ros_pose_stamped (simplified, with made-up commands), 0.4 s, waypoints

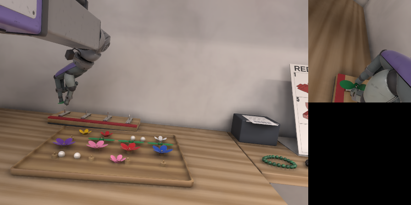R 816 227 78, 0 -1 -100, 30 96 -1, 0, tips 15 39 122, 16 61 122, 7 33 73, -8 29 66, -17 31 59. Base. Camera 107 -205 225, 97 18 -16, 20 -98 9
pose: {position: {x: 0.8161, y: 0.2273, z: 0.0785}, orientation: {x: 0.150, y: 0.989, z: -0.005, w: 0.000}}
gripper: {position: 0.0000}
thumb: {thumb_x: 0.0152, thumb_y: 0.0387, thumb_z: 0.1218}
index: {index_x: 0.0161, index_y: 0.0613, index_z: 0.1221}
middle: {middle_x: 0.0068, middle_y: 0.0329, middle_z: 0.0729}
ring: {ring_x: -0.0076, ring_y: 0.0292, ring_z: 0.0664}
little: {little_x: -0.0171, little_y: 0.0308, little_z: 0.0588}
base: {forward: 0.0000, left: 0.0000, turn_left: 0.000}

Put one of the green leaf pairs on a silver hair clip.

pose: {position: {x: 0.8202, y: 0.2308, z: 0.0784}, orientation: {x: 0.130, y: 0.992, z: 0.000, w: 0.002}}
thumb: {thumb_x: 0.0162, thumb_y: 0.0467, thumb_z: 0.1192}
index: {index_x: 0.0167, index_y: 0.0558, index_z: 0.1212}
middle: {middle_x: 0.0068, middle_y: 0.0327, middle_z: 0.0734}
ring: {ring_x: -0.0078, ring_y: 0.0291, ring_z: 0.0657}
little: {little_x: -0.0161, little_y: 0.0308, little_z: 0.0599}
